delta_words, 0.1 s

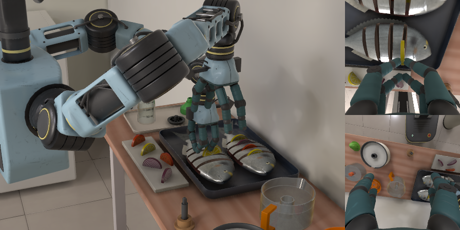R 96 506 1147, 0 100 0, -51 0 86, 112, tips 19 -66 131, 19 66 131, -19 66 131, -19 -66 131. L 80 713 1404, 0 100 0, 43 0 -90, 2, tips 19 9 131, 19 -9 132, -19 -6 130, -19 6 130. Base. Camera 808, 0 40 91, 100 0 0

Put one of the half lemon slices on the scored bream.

R right 0 L right 4 down 9 away 3 cw 4 close 2t500494497i500510496m500506497r500494497 B500500500
